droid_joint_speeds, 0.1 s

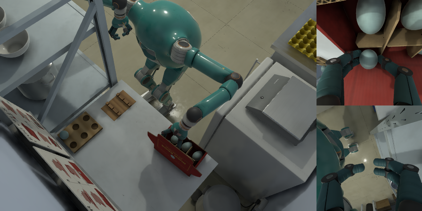R joints 150 58 -59 125 -48 100 -57, 282 -63 199, 8 0 -100, 97 -25 8, 18, tips 0 -18 130, 12 16 130, -12 17 130. L joints 142 132 -106 108 -80 60 92, 479 539 69, 59 -8 -81, 5 100 -6, 36, tips 0 26 146, 12 -25 146, -12 -28 147. Torso joints 331. Base. Camera 843 804 1376, -33 -31 -89, -74 67 4

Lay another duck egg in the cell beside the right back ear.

[0.00, 0.00, 0.00, 0.00, 0.00, 0.00, 0.00, 0.86, 0.000, 0.000, 0.000, 0.000, 0.000, 0.000, 0.000, 0.000, 0.000, 0.00, 0.00, 0.00, 0.00, 0.00, 0.00, 0.00, 0.83, 0.000, 0.019, 0.009, 0.000, -0.010, 0.000, 0.000, -0.020, 0.010, 0.000, 0.000, 0.000, 0.00]
